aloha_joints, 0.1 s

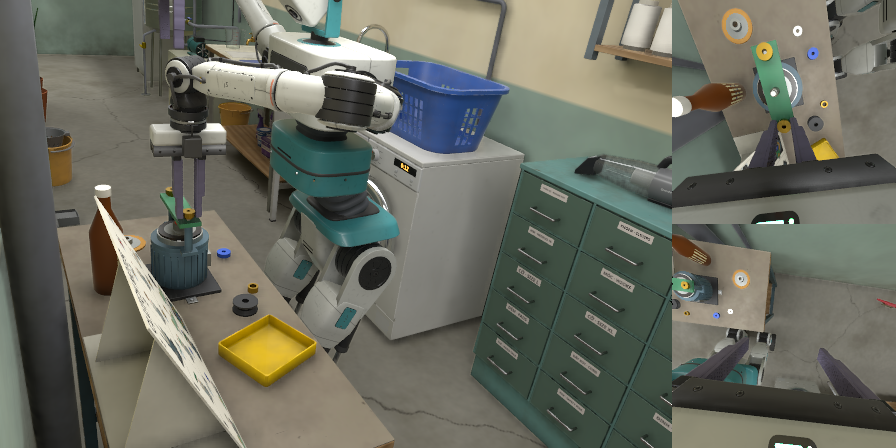R joints -17 131 54 101 136 -106 44, 340 -278 1206, 0 0 -100, 0 -100 0, 128. L joints 111 49 -105 109 103 -86 -37, 433 217 964, 0 0 -100, -100 8 0, 24. Torso joints 341. Base. Camera 699 1192 1432, -47 -77 -43, -87 48 11
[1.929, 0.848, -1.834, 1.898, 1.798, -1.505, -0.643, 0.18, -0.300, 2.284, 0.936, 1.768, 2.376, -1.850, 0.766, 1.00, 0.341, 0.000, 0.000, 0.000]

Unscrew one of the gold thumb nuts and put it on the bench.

[1.949, 0.844, -1.861, 1.899, 1.807, -1.489, -0.184, 0.00, -0.301, 2.283, 0.936, 1.770, 2.375, -1.849, 0.766, 1.00, 0.342, 0.000, 0.000, 0.000]
